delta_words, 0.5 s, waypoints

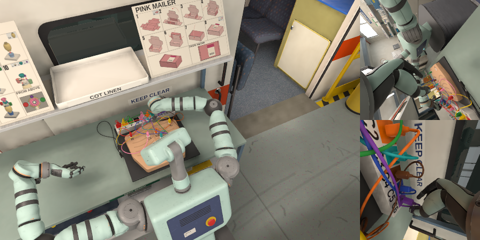R -85 1003 977, 59 73 35, -48 -3 88, 14, tips 14 19 105, 12 56 105, 5 37 62. L -451 898 506, 41 51 75, -88 0 48, 16, tips 13 -19 104, 13 -60 106, 5 -36 62. Base. Camera 1096, -1 76 65, 100 2 0

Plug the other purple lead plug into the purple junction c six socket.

R right 2 up 2 near 2 tipaway 0 close 10t499508500i500496500m500500500 L away 1 open 1t500500500i500499499m500500500 B500500500
